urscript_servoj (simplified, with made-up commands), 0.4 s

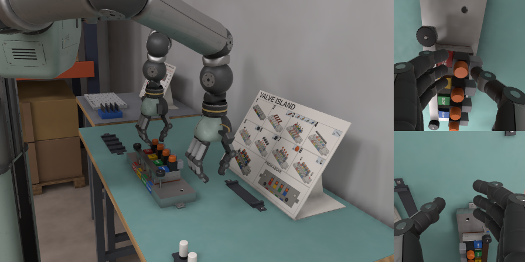R joints 102 48 -119 101 -69 4 -57, 522 -294 156, 0 0 -100, -94 -34 0, 39, tips 0 -29 145, 23 27 147, 0 27 147, -23 27 147. L joints 93 17 -114 120 -68 -9 31, 374 56 114, 0 0 -100, 93 36 0, 31, tips 0 25 145, 23 -23 147, 0 -24 147, -23 -23 147. Torso joints 872. Base. Camera 399 -1098 534, 10 94 -32, 100 -9 4
right: servoj([1.7838, 0.8333, -2.0710, 1.7693, -1.2050, 0.0696, -1.0030])
right: rq_move(177)
right: set_thumb([0.000, -0.029, 0.145])
right: set_index([0.023, 0.027, 0.147])
right: set_middle([0.000, 0.027, 0.147])
right: set_ring([-0.023, 0.027, 0.147])
left: servoj([1.6264, 0.3051, -1.9903, 2.0874, -1.1949, -0.1496, 0.5448])
left: rq_move(192)
left: set_thumb([0.000, 0.025, 0.145])
left: set_index([0.023, -0.023, 0.147])
left: set_middle([0.000, -0.024, 0.147])
left: set_ring([-0.023, -0.023, 0.147])
set_torso([0.872])
set_base([0.000, 0.000, 0.0000])

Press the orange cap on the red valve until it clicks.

left: servoj([1.6249, 0.3002, -1.9892, 2.0841, -1.1950, -0.1500, 0.5467])
left: set_middle([0.000, -0.024, 0.146])
set_base([0.000, 0.000, 0.0001])
